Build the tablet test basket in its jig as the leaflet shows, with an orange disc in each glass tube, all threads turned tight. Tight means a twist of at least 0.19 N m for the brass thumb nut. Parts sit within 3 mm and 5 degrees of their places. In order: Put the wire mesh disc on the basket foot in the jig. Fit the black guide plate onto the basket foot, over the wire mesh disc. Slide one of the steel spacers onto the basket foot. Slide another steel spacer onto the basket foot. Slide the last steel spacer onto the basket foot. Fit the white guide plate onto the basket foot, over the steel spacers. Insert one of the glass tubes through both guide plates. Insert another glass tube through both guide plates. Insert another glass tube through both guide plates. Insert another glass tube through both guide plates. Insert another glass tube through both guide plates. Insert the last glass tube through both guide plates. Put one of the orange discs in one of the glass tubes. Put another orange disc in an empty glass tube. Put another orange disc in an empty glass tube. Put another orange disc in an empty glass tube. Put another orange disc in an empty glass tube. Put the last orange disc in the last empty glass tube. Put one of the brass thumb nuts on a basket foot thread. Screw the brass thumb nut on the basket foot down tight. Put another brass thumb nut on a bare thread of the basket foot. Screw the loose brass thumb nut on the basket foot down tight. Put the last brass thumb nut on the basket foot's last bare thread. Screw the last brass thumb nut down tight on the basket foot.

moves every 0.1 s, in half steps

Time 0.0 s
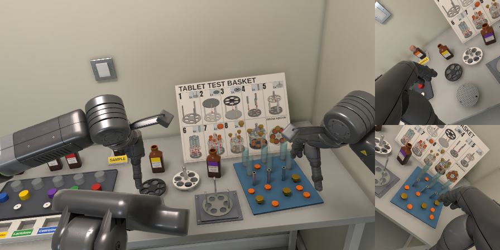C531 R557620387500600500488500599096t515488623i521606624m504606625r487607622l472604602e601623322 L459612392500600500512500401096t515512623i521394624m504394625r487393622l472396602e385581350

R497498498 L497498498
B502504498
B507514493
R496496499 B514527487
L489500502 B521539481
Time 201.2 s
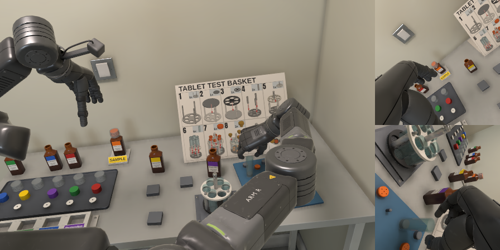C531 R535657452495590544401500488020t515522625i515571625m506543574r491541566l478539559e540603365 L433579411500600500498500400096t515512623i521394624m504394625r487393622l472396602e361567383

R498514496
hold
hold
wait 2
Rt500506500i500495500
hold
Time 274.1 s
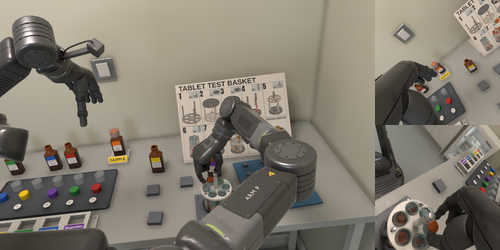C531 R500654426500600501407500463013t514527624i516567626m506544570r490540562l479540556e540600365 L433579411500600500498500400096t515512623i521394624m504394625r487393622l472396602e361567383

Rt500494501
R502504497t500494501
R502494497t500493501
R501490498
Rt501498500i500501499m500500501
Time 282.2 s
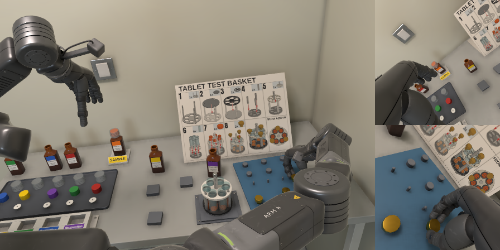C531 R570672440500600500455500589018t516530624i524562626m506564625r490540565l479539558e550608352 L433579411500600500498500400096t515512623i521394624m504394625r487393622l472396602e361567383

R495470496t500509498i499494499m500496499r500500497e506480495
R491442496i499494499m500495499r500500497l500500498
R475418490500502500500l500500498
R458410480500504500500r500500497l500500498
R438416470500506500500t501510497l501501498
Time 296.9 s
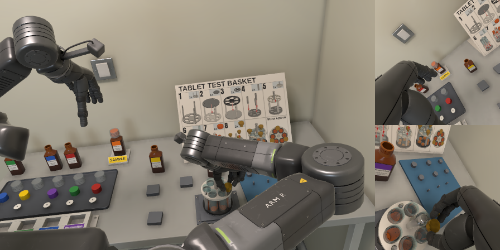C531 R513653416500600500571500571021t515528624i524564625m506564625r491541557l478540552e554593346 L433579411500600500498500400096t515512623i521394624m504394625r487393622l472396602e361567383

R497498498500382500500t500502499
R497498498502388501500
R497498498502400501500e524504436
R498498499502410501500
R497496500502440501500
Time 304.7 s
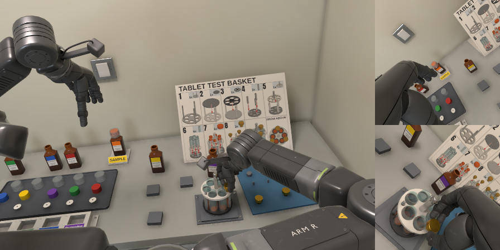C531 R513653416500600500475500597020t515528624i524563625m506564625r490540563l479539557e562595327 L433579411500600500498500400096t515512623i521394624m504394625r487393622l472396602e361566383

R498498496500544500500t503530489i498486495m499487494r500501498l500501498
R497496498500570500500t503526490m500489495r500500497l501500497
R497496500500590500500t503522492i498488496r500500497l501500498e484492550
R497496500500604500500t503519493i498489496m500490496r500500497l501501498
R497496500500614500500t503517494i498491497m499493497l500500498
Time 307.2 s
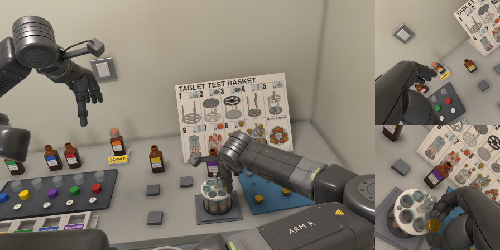C531 R513653416501600500487501599024t514527625i524566625m506566625r490540560l479540554e562595329 L433579411500600500498500400096t515512623i521394624m504394625r487393622l472396602e361567383

R498496499502456501500t501500500l500499503
Rr500500502l501498503
Rr500500502l501498503
Rr500500502
Rt500502500i500499500m500499500r500500503l500501502
Ri499500500r500500503l500501502
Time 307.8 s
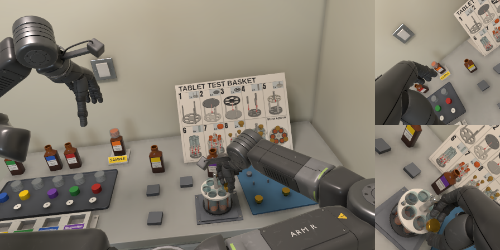C531 R513653416500600500475500597024t515527625i524566625m506566625r490540564l479538558e562595327 L433579411500600500498500400096t515512623i521394624m504394625r487393622l472396602e361567383

R498498499500504500500t501512497i499495499m500495498r500500501l500501500
R497498498500528500500t500503500i500497500m500497500r500500501l500500501
R497498498500558500500t500508498i500497499m500497499r500500499l500500499
R497498500500582500500t502516495i499493498m499493497r500500497l500501498
R497498500500598500500t503522492i498491497m499490495l501500497e478490561
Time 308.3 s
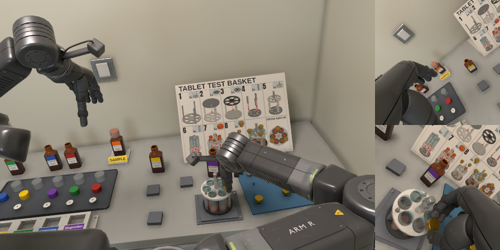C531 R513653415500600500510500600018t514531624i524564625m506564625r490540565l478539558e561595331 L433579411500600500498500400096t515512623i521394624m504394625r487393622l472396602e361567383

R497496500501610498500t503519494i498492498m499492497r500500497l501501497
R499496502501618498500m500492497r500500497
R499496502500618500500t503517494l500500498e442492601
R500496500500618500500t503517495r500500497l500500498
R498496499498610499500t503515496i499493498m500493498l500500498e438492583
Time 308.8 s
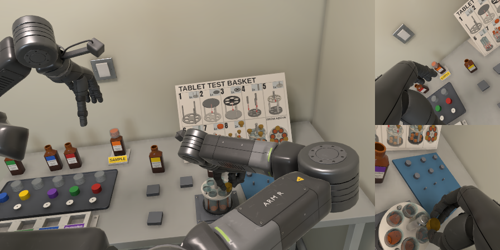C531 R513653416499600500583500555017t514532624i523564625m506563625r490540561l479540555e550593353 L433579411500600500498500400096t515512623i521394624m504394625r487393622l472396602e361566383

R497496498498574499500t503513496i499494498m500494498r500501497l500501498
Rt503512496l500501498
R500498497498506499500t503511497i500495499m500495498l500501498
Rt503510497i500496499m500496498r499501499
Rl500501499
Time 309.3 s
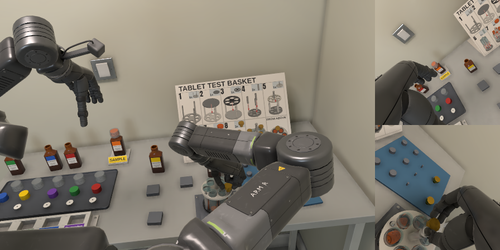C531 R513653416500600500599500515017t515531624i524564625m506563625r490541557l478541552e544593360 L433579411500600500498500400096t515512623i521394624m504394625r487393622l472396602e361566383

Rr500501499
Rt501505499i499498500m500498500
R498496499500498500500t500499500i500499500m500499500r500499500l500499500
R498496499500472500500i500501500m500501500r500499501
R498498499500428500500t500499500i500502500m500502500
R500498497502396501500t500499500e554494425
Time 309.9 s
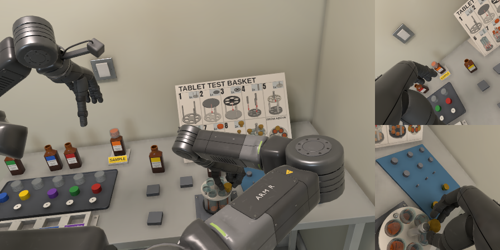C531 R513653416500600500589500546022t515528624i524565625m506565625r490541557l478541551e548592356 L432579411500600500498500400096t515512623i521394624m504394625r487393622l472396602e361566383

R501498496502384501500i500501500
R498496496500384500500
R497496498500384500500
R497496498502388501500
R498496499502402501500r500500503l501499503
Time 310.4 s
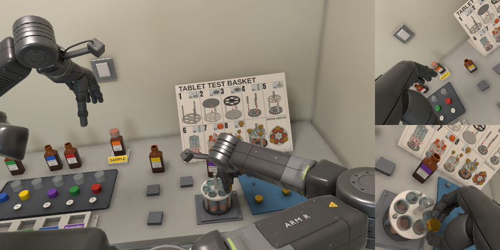C531 R513653415500600499509501600023t515528624i524566625m506565625r490541557l478541551e560594333 L433579411500600500498500400096t515512623i521394624m504394625r487393622l472396602e361566383

R498496499502412501500t500499500m500501500
R497496500502440501500
R498498499502472501500i500501500r500500502l500499505
R498498499r500500502
hold
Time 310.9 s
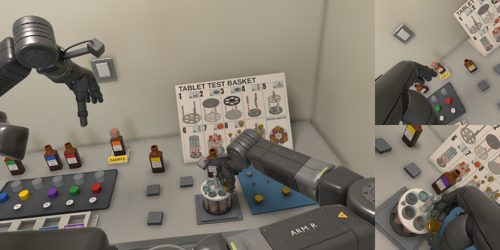C531 R513653416500600500474500597024t515527624i524566625m506566625r490540561l478539557e562595327 L433579411500600500498500400096t515512623i521394624m504394625r487393622l472396602e361567383

Rr500500502
Rt500504500i500496500m500496500r500500504l501500502
R497498498500502500500t501507498i500497499m500497499l501500501
R497498498500514500500t500501500i500499500m500499500
R497498498500544500500t500503500i500499500m500499500
R498498499500570500500t501512497i499494499m500494498r500500498l500501498
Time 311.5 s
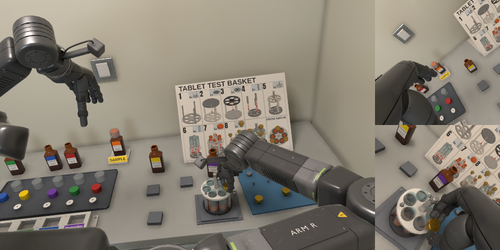C531 R513653416500600499488501599021t515529624i524565625m506565625r490540566l479539559e562595328 L433579411500600500498500400096t515512623i521394624m504394625r487393622l472396602e361567383

R498496499501590498500t503522493i498489497m500489496r500500497l500500497e485490548
R497496500501606498500t504525491i498488496m499487495
R497496500501616498500t503520493i498490497m499489496r500500497l501500497
R499496502500618500500t503518494i499491497m499490496r500500497
R500496500500618500500t503516495i499493498m500493497l501501498e440494597
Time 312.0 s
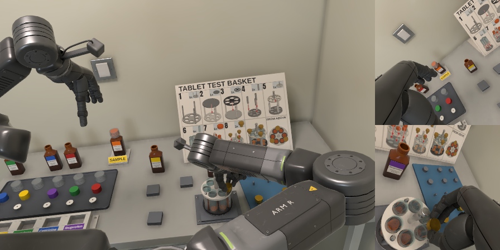C531 R513654416500600500571500570016t514531624i524563625m506562625r490540561l479539555e554593346 L433579411500600500498500400096t515512623i521394624m504394625r487393622l472396602e361567383

R498496499500616500500t502513496i499494498m500494497r500500497l500501498
R497496498498594499500t502511497i499495499m500495498l500500498e445490569
R498496496498550499500t502509498i499496499m500496499r500501497l500500498
Rl500501498
R500496497t502508498
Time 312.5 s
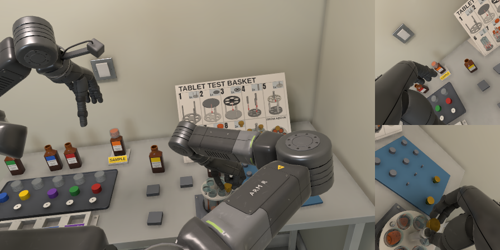C531 R513653416500600500599500515018t514530624i524563625m506563625r491541558l479540552e545592359 L432579411500600500498500400096t515512623i521394624m504394625r487393622l472396602e361566383

Rt502507498i499497499m500497498r499501499
Rt501505499i499498500m500498499
R498496499500498500500t500502500i500499500m500499500r500501500
R498496499500488500500t499500500i500501500m500501500r501499500
R498498499500452500500t500499500m500501500
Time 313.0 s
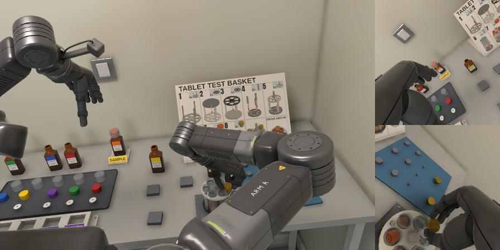C531 R513653416500600500598500522020t514529625i524564625m506564625r491541557l479541552e545592359 L433579411500600500498500400096t515512623i521394624m504394625r487393622l472396602e361566383

R498498499500410500500t500499500i500502500m500502500
R498498496500388500500t500498500i500503500m500502500
R498496496500384500500i500502500m500502500e558502406
R498496496500382500500r500500501l500499501
R497496498502384501500r499500504
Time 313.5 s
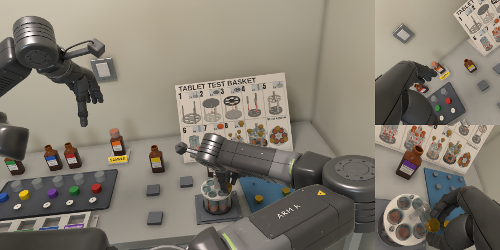C531 R513653416500600499537501593025t514527625i524566625m506566625r491541558l479540552e558593340 L433579411500600500498500400096t515512623i521394624m504394625r487393622l472396602e361567383

R497498498502394501500t501500500r499499504l500498505
R498498499502406501500r499499506
R498496499502426501500
R500496500502456501500m501500500r500501503
R498498499502484501500t500501500r500500502l501500502
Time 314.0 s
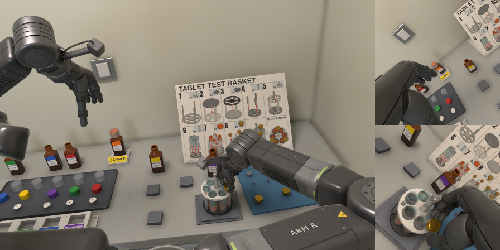C531 R513653416500600500475500597025t515527625i524566625m506566625r490540564l478539557e562595328 L433579411500600500498500400096t515512623i521394624m504394625r487393622l472396602e361567383

R498498499r500500502
hold
Rt500502500i500499500m500499500l500500502
R498498499500502500500t500504499l500500501
R498498499500504500500t501512497i499495499m499495498r500501499l500501500
R497498498500528500500t502521493i499491497m499491496r500500497l501500497
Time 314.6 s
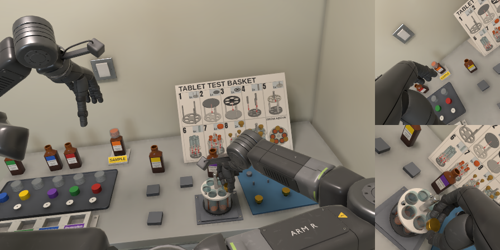C531 R513654416500600500477500597019t515530624i524564625m506564625r490540565l479539559e562595327 L433579411500600500498500400096t515512623i521394624m504394625r487393622l472396602e361567383

R497496498500558500500t502525491i498489496m499489495
R497496500500582500500t503522493m500491497r500500497l501500497
R497496500501598498500t503521493m500490497r500500497l501500497e477492562
R497496500501610498500r500500497
R499496502501618498500t503520493i499491498m500491497r500500497l500500498e456486596
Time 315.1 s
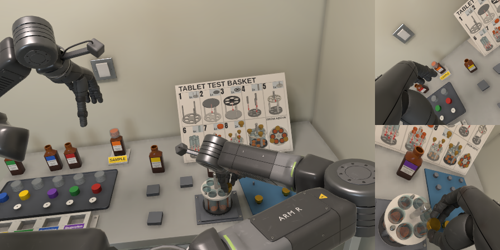C531 R513654415500600500555500584016t514532624i523563625m506563625r490540561l480539554e558594339 L432579411500600500498500400096t515512623i521394624m504394625r487393622l472396602e361567383

R499496502500618500500t503517494i499492498m500493497r500500497l500500498
R500496500498618499500t503515495i499493498
R498496499498612499500t503513496i499494498m500495498r500501498l500501498e442502581
R497496498498572499500t503512496i499495498r500501498
Rt503511497m500496498
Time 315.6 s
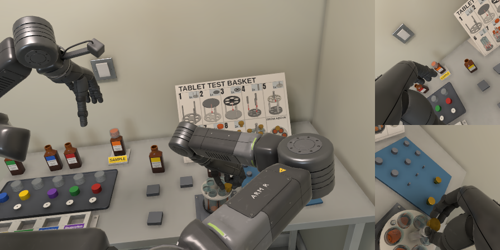C531 R513654416500600500599500516017t514531624i524563625m506563625r490541557l479540552e545593359 L432579411500600500498500400096t515512623i521394624m504394625r487393622l472396602e361567383

Ri499495499r499501499l500501499
Rt503513496i499494499m500495498
Rt503515496m500494498r500501499l500501500
Rt501507498i499497499m500497499
R498496499500498500500t499500500i500500499m499500500r500499500l500499500
R498496499500472500500t500499500i500501500m500501500
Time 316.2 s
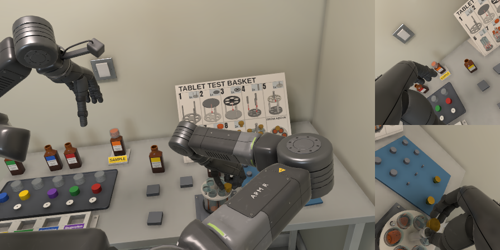C531 R513654416500600500599500516018t515530624i524564625m506564625r490541556l478541551e545593360 L433579411500600500498500400096t515512623i521394624m504394625r487393622l472396602e361567383

R500496497500430500500t500499500i500502500m500502500
R500498497500396500500e554494425
R500498497500384500500i500500499
R498496496502382501500i500499500
R498498496502382501500
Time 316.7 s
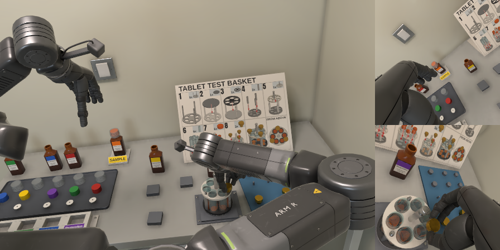C531 R513653416500600499546501589022t515529624i524565625m506566625r490540557l478540551e557593342 L433579411500600500498500400096t515512623i521394624m504394625r487393622l472396602e361566383

R498498499503388500500
R498498499503400500500
R497498498500412500500
R498496499502440501500
R497496500502472501500
